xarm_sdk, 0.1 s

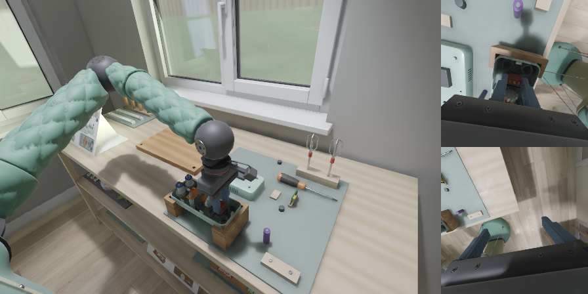R 564 -479 317, 0 0 -100, 0 -100 0, 110. L 548 -37 101, 1 0 -100, -100 -9 -1, 29. Base. Camera 263 -335 553, 60 59 -54, 67 -74 -7
right.set_servo_cartesian([564.0, -478.7, 316.9, -179.9, 0.1, 0.0])
right.set_gripper_position(850)
left.set_servo_cartesian([547.5, -36.7, 100.7, -179.5, 0.2, -84.7])
left.set_gripper_position(222)
base.move(0.0, 0.0, 0.0)

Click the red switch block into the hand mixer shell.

right.set_servo_cartesian([564.1, -478.4, 317.1, -179.8, 0.1, 0.0])
left.set_servo_cartesian([547.0, -35.8, 94.4, -179.5, 0.1, -84.7])
left.set_gripper_position(2)
